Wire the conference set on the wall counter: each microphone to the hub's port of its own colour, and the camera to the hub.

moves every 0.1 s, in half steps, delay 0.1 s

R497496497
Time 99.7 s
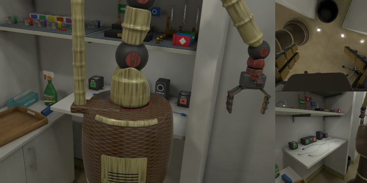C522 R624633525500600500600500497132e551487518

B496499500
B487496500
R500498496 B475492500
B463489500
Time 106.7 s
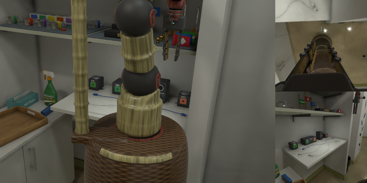C522 R542584562500600500594500466034e507474471

R501542496e502544505
R501548498e502546507
R501552498e503546508
R501548498e502546507
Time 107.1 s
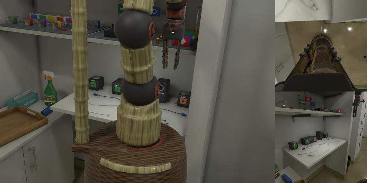C522 R542594562500600500594500466034e507483471

R501544496e502546505
R500540496e501546503
R500542496e500546504
R501542498e502544505
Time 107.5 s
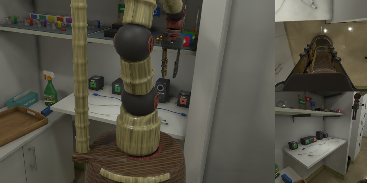C522 R542604562500600500594500466034e507493472

R501538498e502544505
R501538498e500544504
R501540498e502544505
R501540496e502544505
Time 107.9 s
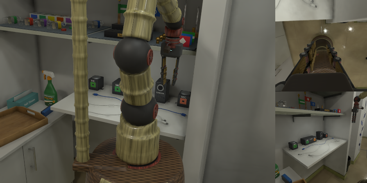C522 R542615562500600500594500466034e507505472

R501540496e502544505
R501540498e502544505
R501542498e502544505
R501540498e502544505
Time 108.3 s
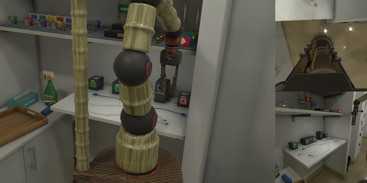C522 R542624562500600500594500466034e507514472

R501538496e501544503
R501540496e501544503
R499540497e502544505
R499542497e502542505
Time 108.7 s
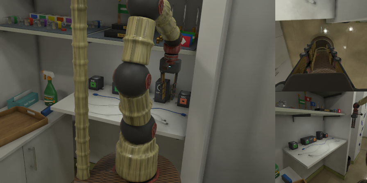C522 R542633562500600500594500466034e507524472

R501540498e502542505
R501538496e502542505
R501536498e501542503
R501538498e502542505
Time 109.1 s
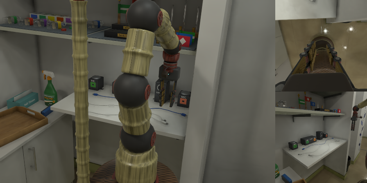C522 R542642562500600500594500466034e507533472

R501538498e502542505
R501538498e502542505
R501540496e500542504
R501538496e501542503
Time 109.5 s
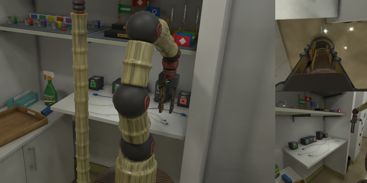C522 R542651562500600500594500466034e507541472

R501538498e500542504
R501538498e502542505
R501538498e500540504
R501536498e500540504
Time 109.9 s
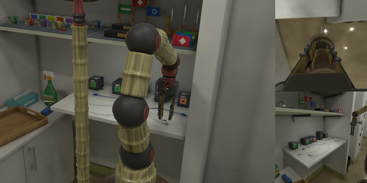C522 R542659562500600500594500466034e507548472

R499536497e501540503
R499536497e501540503
R501536498e500540504
R501536498e502540505
